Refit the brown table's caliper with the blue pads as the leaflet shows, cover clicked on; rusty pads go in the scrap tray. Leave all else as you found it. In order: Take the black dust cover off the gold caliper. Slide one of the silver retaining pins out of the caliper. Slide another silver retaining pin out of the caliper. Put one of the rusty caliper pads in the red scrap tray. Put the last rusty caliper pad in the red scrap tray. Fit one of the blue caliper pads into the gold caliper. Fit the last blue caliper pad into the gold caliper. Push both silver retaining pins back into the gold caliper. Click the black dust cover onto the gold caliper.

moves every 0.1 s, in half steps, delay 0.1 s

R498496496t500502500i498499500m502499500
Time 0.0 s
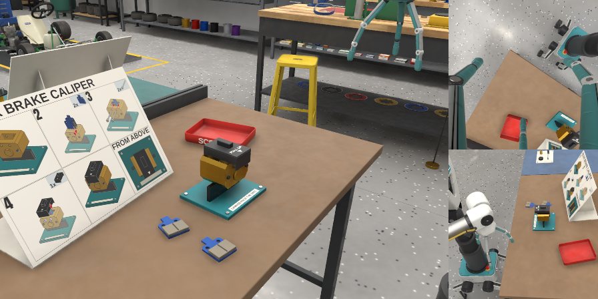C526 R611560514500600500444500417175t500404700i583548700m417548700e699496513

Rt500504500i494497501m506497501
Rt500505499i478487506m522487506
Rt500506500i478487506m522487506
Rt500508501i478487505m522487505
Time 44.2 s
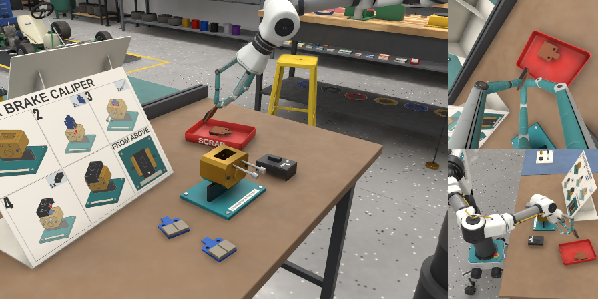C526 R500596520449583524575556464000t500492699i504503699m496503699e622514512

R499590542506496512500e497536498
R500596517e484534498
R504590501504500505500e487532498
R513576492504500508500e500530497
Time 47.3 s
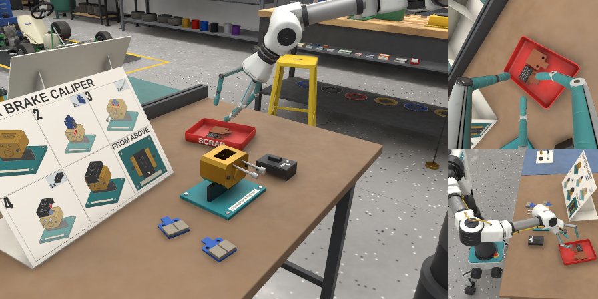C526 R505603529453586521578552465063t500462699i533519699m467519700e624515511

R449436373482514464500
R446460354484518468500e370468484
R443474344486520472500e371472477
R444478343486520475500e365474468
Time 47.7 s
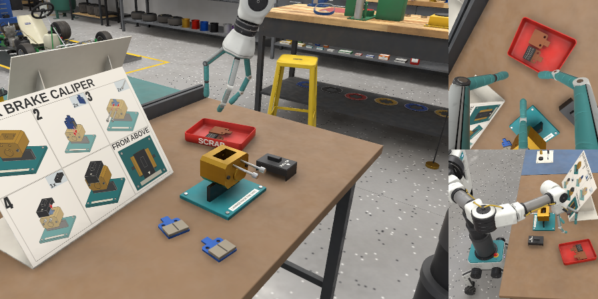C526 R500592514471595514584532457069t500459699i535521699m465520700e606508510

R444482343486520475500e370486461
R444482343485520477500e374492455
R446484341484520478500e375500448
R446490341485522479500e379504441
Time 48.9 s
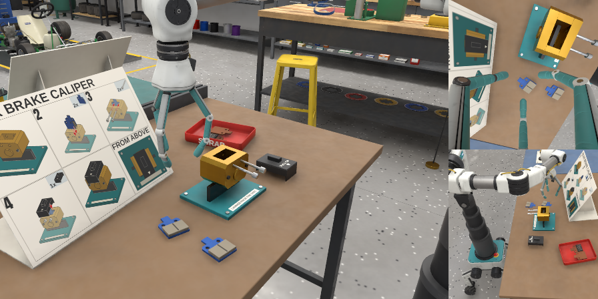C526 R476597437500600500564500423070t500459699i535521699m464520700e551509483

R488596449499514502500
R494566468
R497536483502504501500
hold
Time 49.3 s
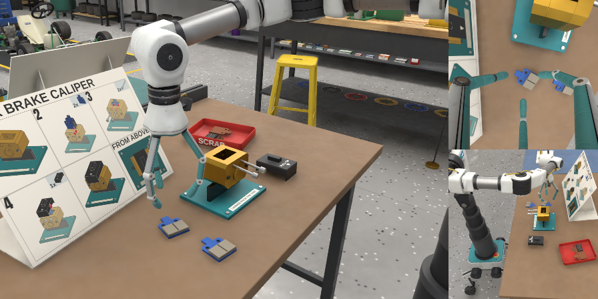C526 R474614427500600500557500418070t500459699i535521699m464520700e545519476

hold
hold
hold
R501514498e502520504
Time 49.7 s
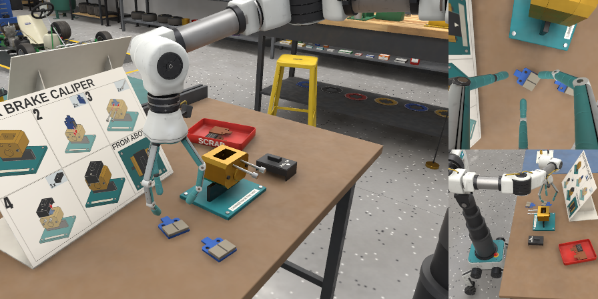C526 R473616427500600501556500417070t500459699i535521699m464520700e545520475

R500528500e502530501
R500546500e500536497
R497550500499500502500e499532494
R498552499
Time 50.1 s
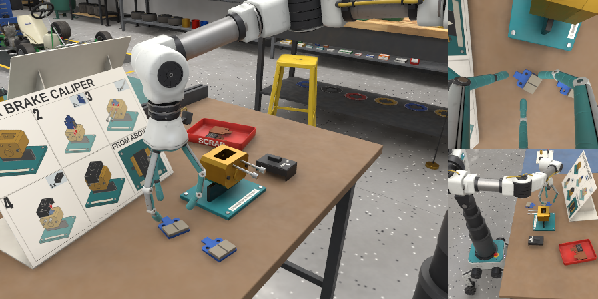C526 R473621427500600500556500417070t500459699i535521699m464520700e545523475

R498546499
R500532500500500500500
hold
hold
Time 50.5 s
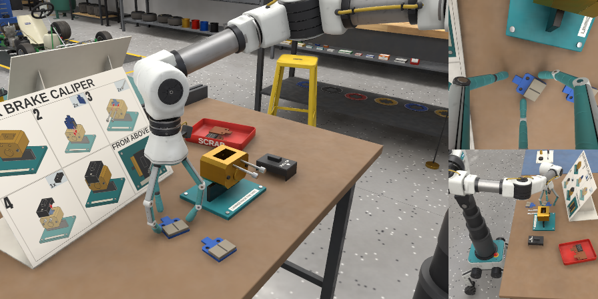C526 R473628427500600500556500417070t500459699i535521699m464520700e544527474

hold
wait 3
Ri490494500m511494500
hold
Rm509495500
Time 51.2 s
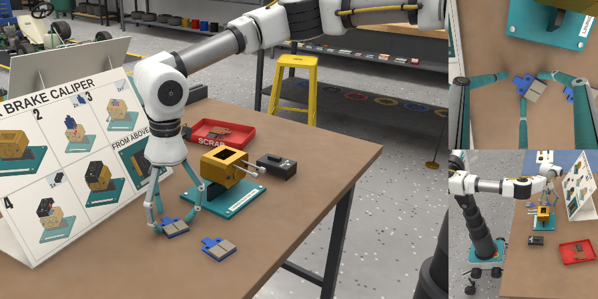C526 R473628427500600500556500417062t500459699i531518699m469518700e544528474

Ri495497500m507496499
Ri491496499m509496498
Ri487495499m513495498
Ri484495498m515496497
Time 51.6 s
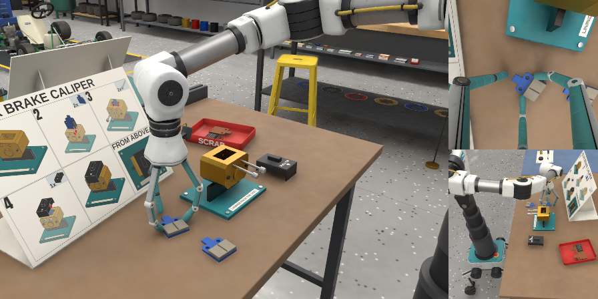C526 R473628427500600500556500417057t500459699i529515700m472514700e544528474

Ri481496497m517497496
Ri478496495m520498495
Ri477498494m522499494
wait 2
R502480497
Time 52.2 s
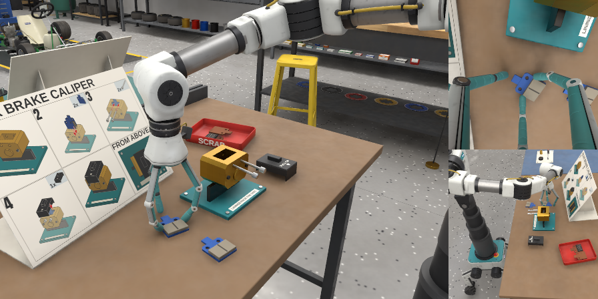C526 R473628428500600500556500417056t500459699i527514700m472514700e544528473

R501460498502498501500
R505432504505494504500
R510410510508490506500
R519384519515482511500
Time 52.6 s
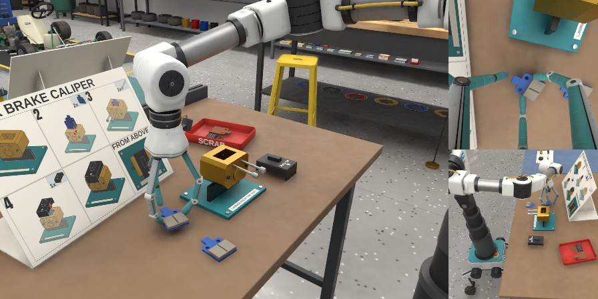C526 R473622428499600501557502418056t500459699i527514700m472515700e545525475

R526362529519476514500
R534350538525470521500
R544350548527468525500
R561372565530468534500
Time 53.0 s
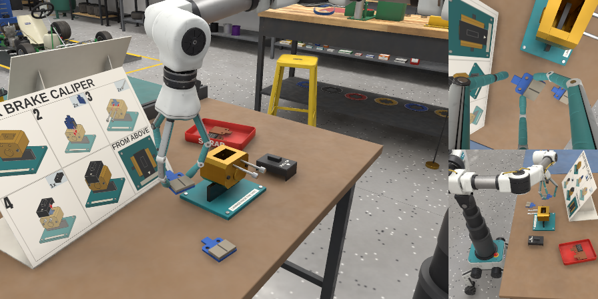C526 R476601434488599511567516427056t500459699i527514700m472515700e549511481

R579400585528470543500
R593438603527472552500e664448601
R598470609524474555500e685476599
R589502595520478547500
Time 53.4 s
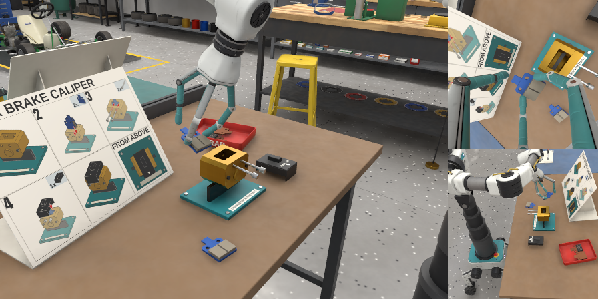C526 R486585449462590522570543443057t500459699i527514700m472515700e568497495

R571526572513484537500
R545542540509490522500
R521548518505496511500
R509538502
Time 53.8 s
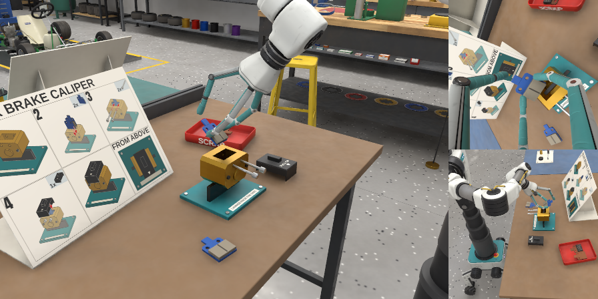C526 R496589462443579523564561453057t500459699i527514700m472516700e591499506

hold
hold
hold
hold
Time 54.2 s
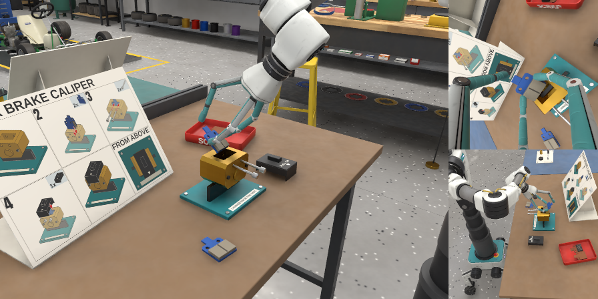C526 R496593462442578524564562454057t500459699i527514700m472516700e592503507

hold
R499506502496502499500
R499512504493506500500
R502514507492506497500e511506505
R505510506497506498500e503500502
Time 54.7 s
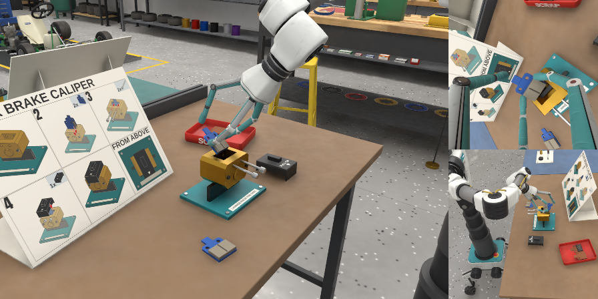C526 R496594462443579523563560451057t500459699i527514700m472516700e593504507

R503506500507512490500
R502506491516516485500i497500499m504499500
R498506486519518484500i497498498m508498499
R500508483515514489500i496496498m512499499
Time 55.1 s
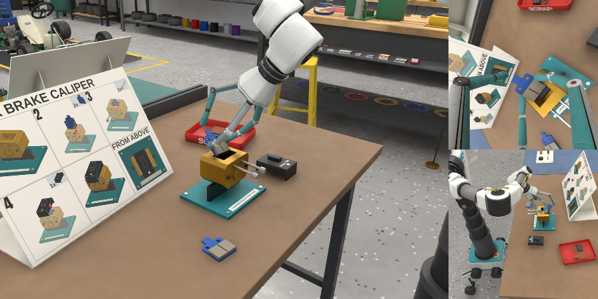C526 R497596463448581529563559449058t500459699i527516700m470514700e588503506

R507512483i493495497m517499498
R512514487i490495497m521499497
R512512491i487496497m523499495
R509508494501500498500
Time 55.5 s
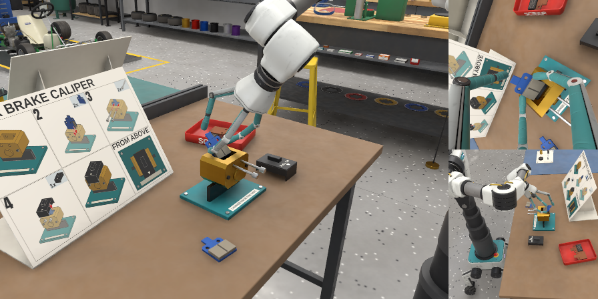C526 R498598461452581535562559449056t500459699i528513699m472514701e579504502

hold
hold
R503500500
hold
Ri515509500m488507500
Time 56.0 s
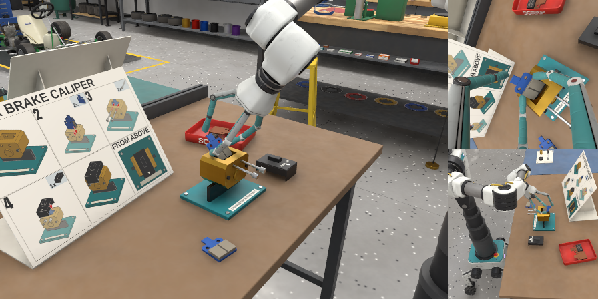C526 R498599461453581536563559449056t500459699i528512699m472514700e579504502

Ri516509500m484509500
Ri517509500m483510500
Ri507503500m483509500
Ri497498500m490508501
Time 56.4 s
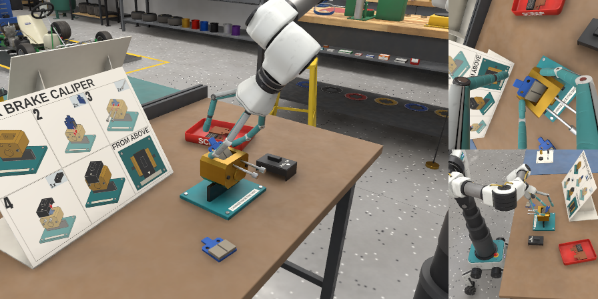C526 R499599461453581536563559449077t500459699i544521699m460520700e579504502

Ri494497500m497506502
Ri494498500m508498500
Ri496501500m511495499
Rm515492498
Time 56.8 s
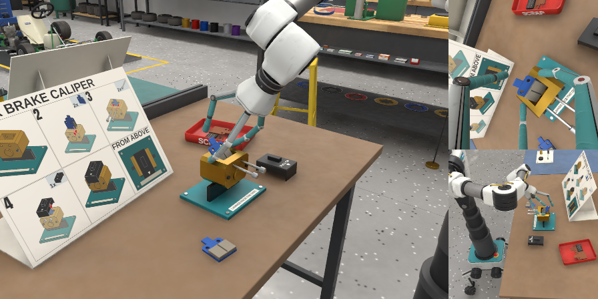C526 R499599461453581536563559449078t500459699i539519699m455525701e579504502

Rm519491497
Ri497501501m522490497
Ri496502501m517495498
Ri496502501m499502501
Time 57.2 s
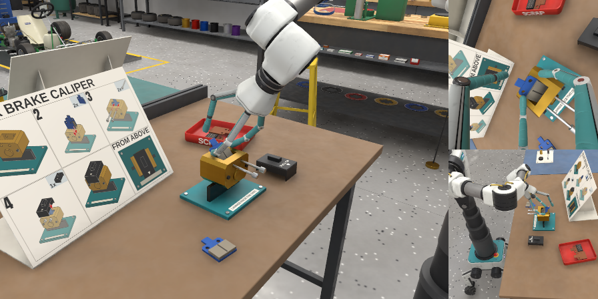C526 R499599461453581536563559449063t500459699i538519699m474515698e579504502

Ri495502500m487508503
Ri495503500m477510503
R498494496498500496500t500505500i494498499m504495501
R498486496492500487500t500511500i490495499m511494499
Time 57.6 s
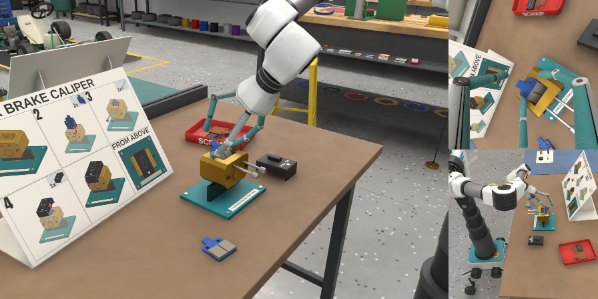C526 R499598461453581536563559449070t500459699i536520700m463520700e579504502

R496480499481498471500t500512500i489494499m512495499
R491478506468498456500t500512500i490494500m508496500
R483482510455500442500t500511500i490494500m504498500
R476488512445500433500t500505500i496498500m504498500
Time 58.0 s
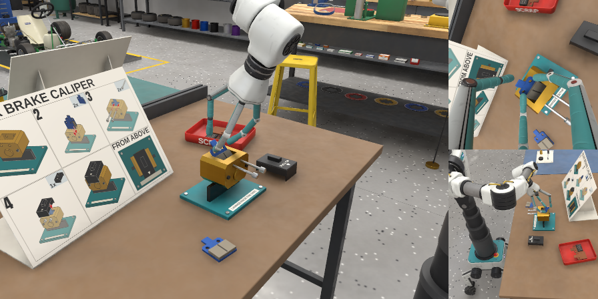C526 R499597461468591527572542445041t500474699i524514699m477513700e580502502

R471494513439500428500t500504500i496498500m504498500
R471498513436500425500t500503499i496498499m505497499
R472504511437500427500t500514496i483490495m517490494
R475506511439500431500t500501500i499500500m501499500e391570432
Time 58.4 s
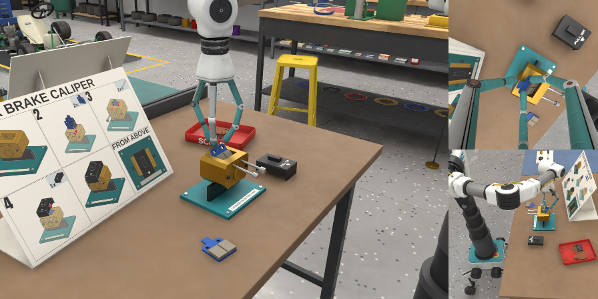C526 R498597462508600496578491438027t500480699i518510699m483510699e574507500

R478508506449500441500t500497502i503502502m496502502e389558421
R484506505462500454500e404548425
R489502502474500471500t500497501e434534441
hold
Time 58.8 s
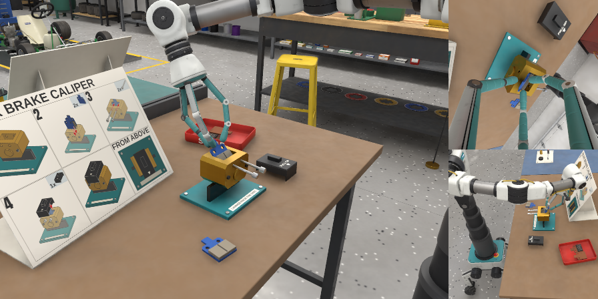C526 R496598462540587470568450447027t500480700i517510700m483510700e557516488

hold
hold
hold
hold
R500496500501500498500t500504500i497498500m503498500
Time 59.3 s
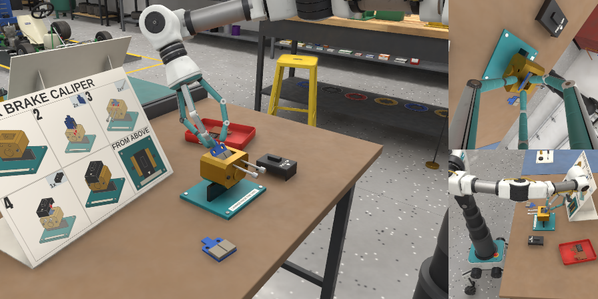C526 R496598462543584466566445449028t500479700i517510700m482510700e553519485

Rt500506500i495497500m505497500
Rt500506500
Rt500506500i495497500m505497500
Rt500506500i495497500m505497500
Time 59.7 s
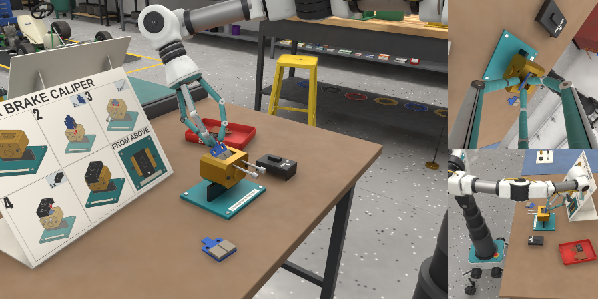C526 R496598462544584467566445449017t500485700i513508700m487508700e552519484

Rt500506500i495497500m505497500
Rt500506500i495497500m505497500
Rt500501500i499499500m501499500
Rt500510495i488492494m512492494
Rt500520490i476485487m524485487
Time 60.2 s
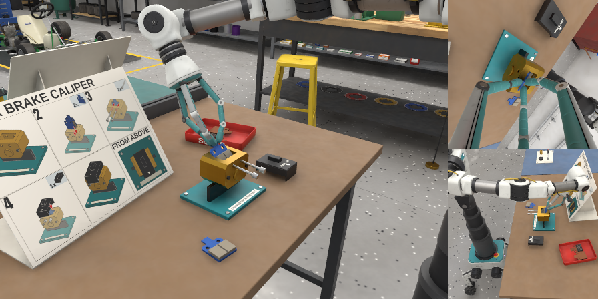C526 R496598462544584467566445449007t500491700i508505700m492506700e552518484

Rt500528487i468480481m533480481
hold
Rt500526488m529481483
R500496497
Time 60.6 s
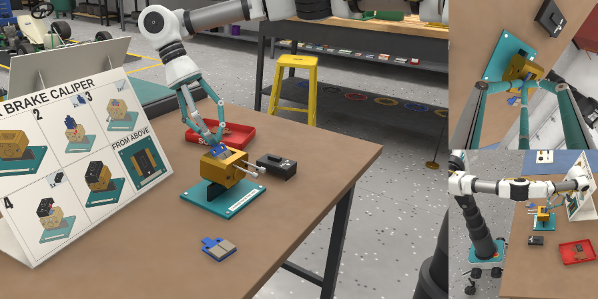C526 R496598462544583467566445449000t500493698i504505698m497505698e552519484

R497486500502500501500
R497476500505500506500
R502468497514500518500
R514468488526500532500
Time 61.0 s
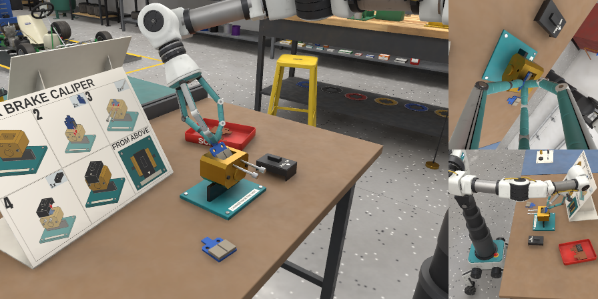C526 R496597462543584467566445449000t500493698i504505698m497505698e552518484

R528470479537500547500i471481483
R534470470545500558500
R539476467550500567500
R539482464554500572500
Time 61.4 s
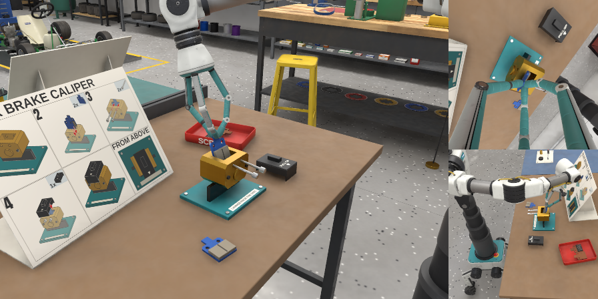C526 R497593462524596483575471441000t500494698i504505698m497505698e565507495

R536486464550498567500
R530490470541498555500
R518492479527498537500
R507496488515500521500
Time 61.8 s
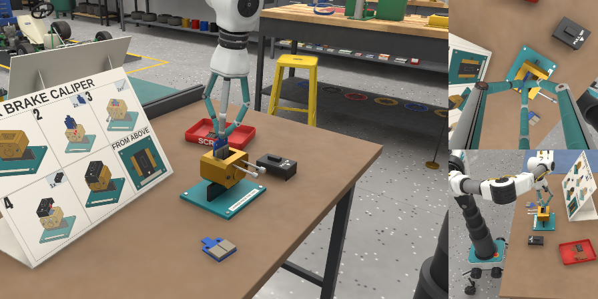C526 R501592459488599511578517440000t500494698i504505698m497505698e579495501

R502496494506500509500
hold
hold
hold
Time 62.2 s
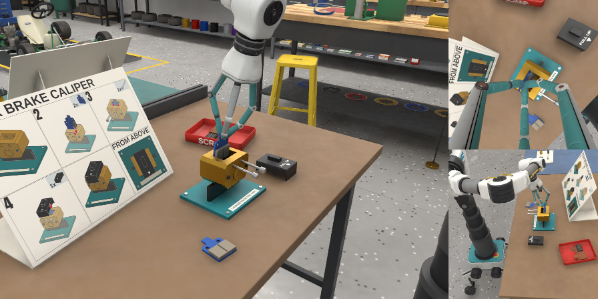C526 R502591458479596517576527441000t500494698i504506698m497506698e580493501

hold
R498502499
R497506500
R497510500
R496512502500500500500
R496516502498500499500
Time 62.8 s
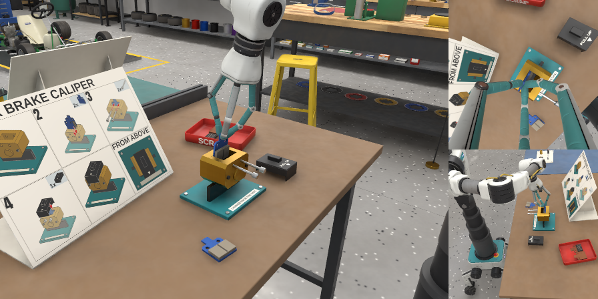C526 R501592458479596517576527441000t500494698i504506698m497506698e580494501

R494514501496500495500
R494514501493500490500
R493512502489500487500e491514498
R493512502488500486500
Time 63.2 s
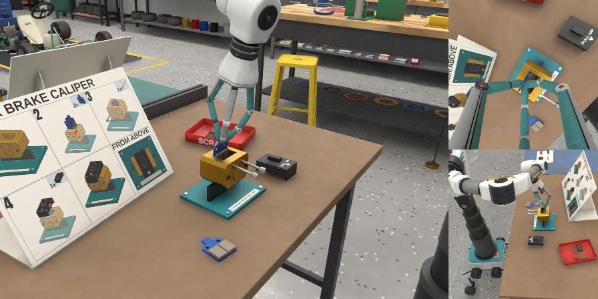C526 R501595459481597515577524441000t500494698i504506698m497506698e579496501

R496514502489500487500m528480483
R497514500493500490500
R497514500494500491500
R498512499495500494500
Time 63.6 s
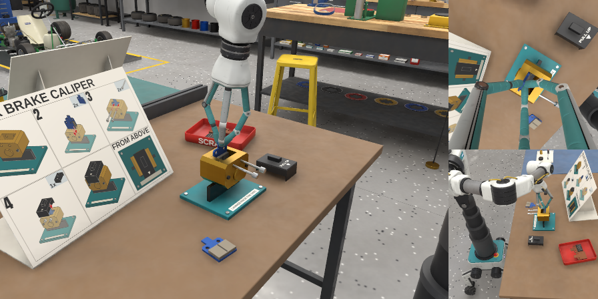C526 R500597459489599509578514439000t500494698i504506698m497506698e578498501

R498512499496500495500
R500512497
R500514497498500496500
R500514497
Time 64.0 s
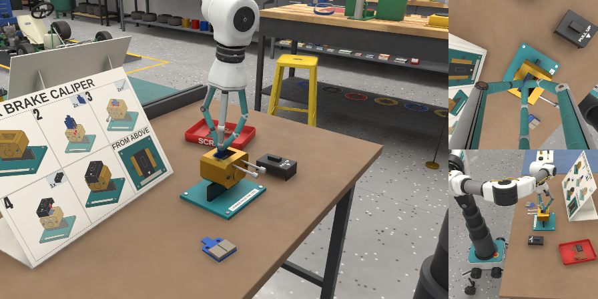C526 R500599459493600506579510439000t500494698i504505698m497505698e576500500

R500512497497500498500
hold
R500498497500500500500
R500496497502500501500
